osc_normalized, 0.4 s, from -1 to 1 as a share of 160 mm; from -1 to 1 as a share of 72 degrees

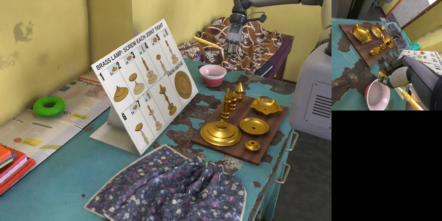R 429 -310 133, 5 -4 -100, -16 99 -5, 6, tips 12 28 105, 18 48 106, 3 47 106, -10 41 103. Base. Camera -31 905 734, 44 -71 -55, -85 -53 1

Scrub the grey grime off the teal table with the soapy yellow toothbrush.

[0.305, 0.005, -0.178, 0.005, -0.123, -0.338, 1.00, 0.000, 0.000, 0.000, 0.000, 0.000, 0.000, 0.000, 0.000, 0.000, 0.000, 0.000, 0.000, 0.000, 0.000, 0.000]
